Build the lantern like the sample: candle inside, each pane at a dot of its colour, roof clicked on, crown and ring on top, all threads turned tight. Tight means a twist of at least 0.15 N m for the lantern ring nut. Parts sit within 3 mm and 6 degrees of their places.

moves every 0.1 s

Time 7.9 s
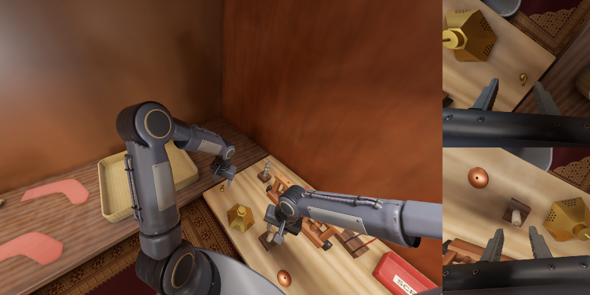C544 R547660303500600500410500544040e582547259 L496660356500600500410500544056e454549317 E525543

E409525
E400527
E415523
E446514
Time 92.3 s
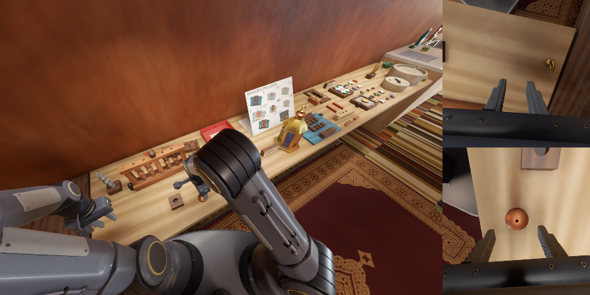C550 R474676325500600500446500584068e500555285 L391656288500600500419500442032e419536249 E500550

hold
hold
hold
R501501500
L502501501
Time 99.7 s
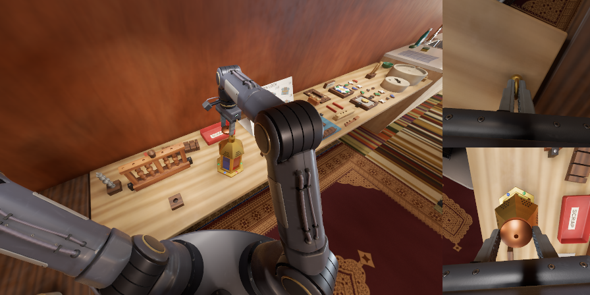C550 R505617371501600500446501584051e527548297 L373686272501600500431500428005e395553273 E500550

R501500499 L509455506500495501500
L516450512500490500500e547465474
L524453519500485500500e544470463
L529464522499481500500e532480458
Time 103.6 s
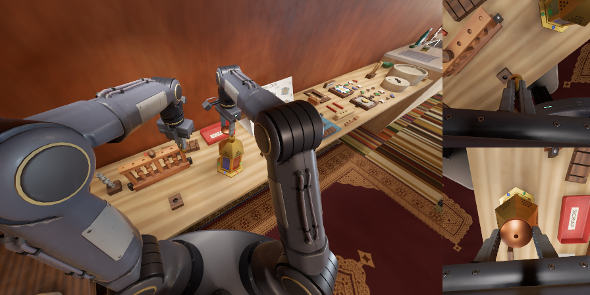C550 R505617371500600500446500584051e526548296 L461613343500600500595500470005e447533268 E500550

hold
R506503503
R511506506
R514510508
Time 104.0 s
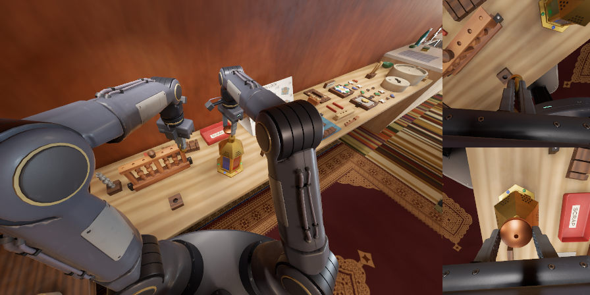C550 R508619373500600500446501584051e527549297 L461613343500600500595500470005e447533268 E500550

R513512508
R509515505
R505516502
R502515500
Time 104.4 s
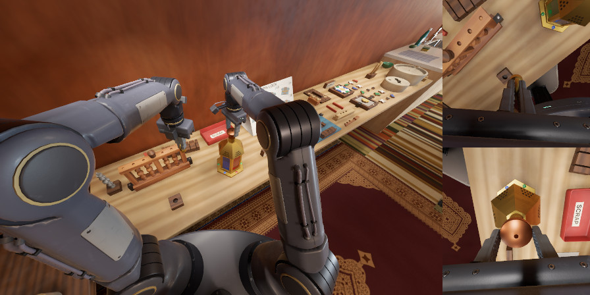C550 R511625375501600500446501584051e528550300 L461613343500600500595500470005e447533268 E500550

R501512500
R500507499
hold
hold
hold
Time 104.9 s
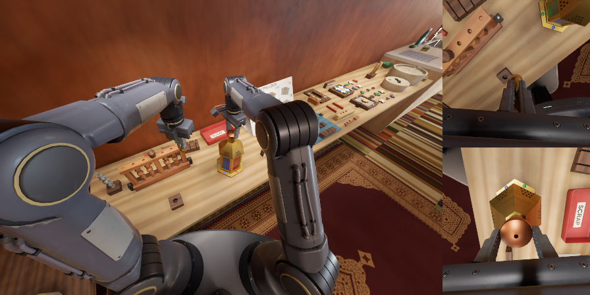C550 R511627375501600500446501584051e528551301 L461613343500600500595500470005e447533268 E500550

R500508499
R500514499
R500513499
R500507499500500501517
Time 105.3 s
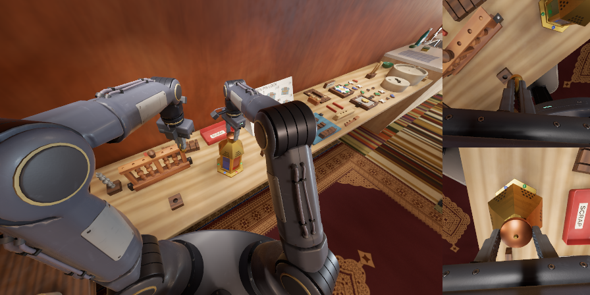C550 R511631375501600500446501584051e527552301 L461613343500600500595500470005e447533268 E500550

hold
hold
R500501499
hold
hold
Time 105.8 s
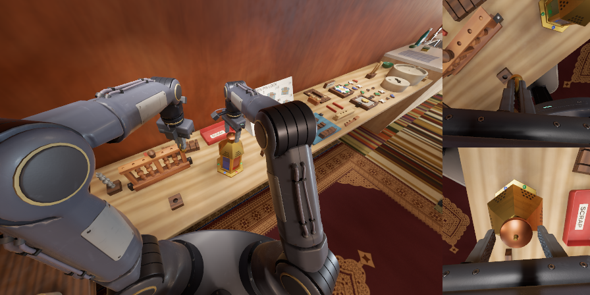C550 R511632375500600500446500584068e528552302 L461613343500600500595500470005e447533268 E500550

hold
R501487499
R503473497 L502501500
R514468486 L510501506e518502507
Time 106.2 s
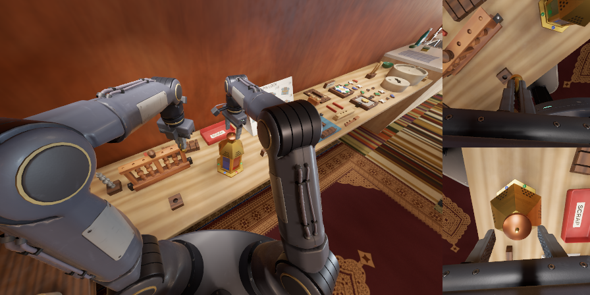C550 R512625374500600500446500584068e529550300 L461613343500600500595500470005e448533269 E500550

R526472473 L520500514e536505513
R538485463 L535500524e554512520
R543501458 L544500532e562520527
R544513457 L549501537e554525531
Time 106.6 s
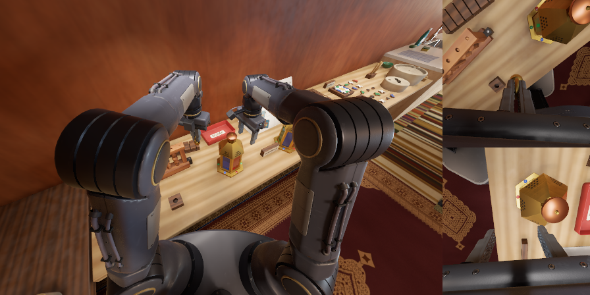C550 R528621359499600500446500584068e539540287 L476613354500600500595500470005e468538276 E500550

R543518457 L550501538
R542521459 L549501537
R541523459500500499500 L548501536e527533536
R537522464 L544500533e530538533
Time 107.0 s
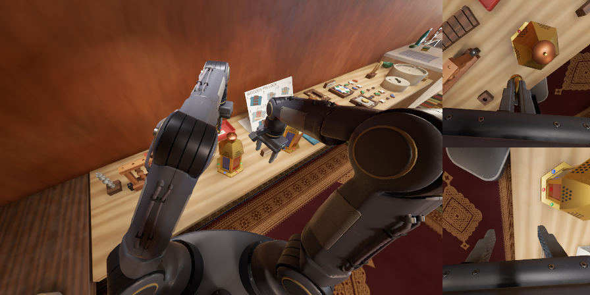C550 R545629342500600500445500584068e552535274 L497613370500600500595500470005e482550291 E500550

R530519469 L537500528e533543530
R527517473 L531500524501499499500e532547528
R522514478 L522501516e524541522
R516510483 L513500510e515533517
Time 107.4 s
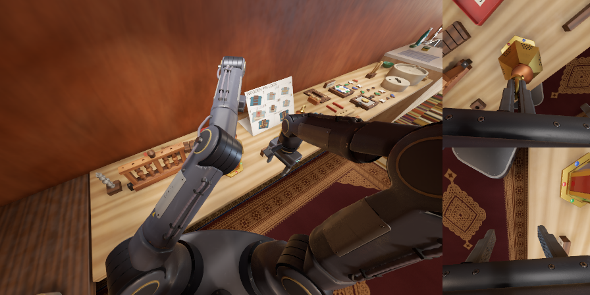C550 R554635333500600500445500584068e560534267 L508613378500600500595500470005e495569302 E500550

R514508485 L507499508e511533517
R514509485 L507500505e510534517
R514509485 L506501502e508532515
R511508487 L504501500500501500500e504524511
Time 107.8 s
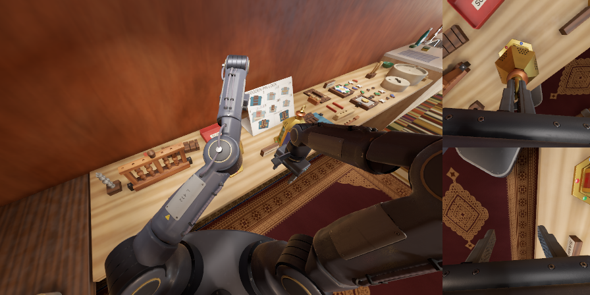C550 R561639326500600500446500584068e564534263 L512613381500600500595500470005e499583308 E500550

R506504493
hold
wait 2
L500500499
hold
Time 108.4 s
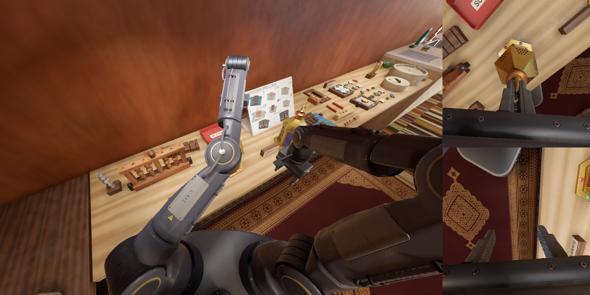C550 R562640325500600500446500584068e565534262 L512613381500600500595500470005e499585310 E500550

R498501499
hold
hold
hold
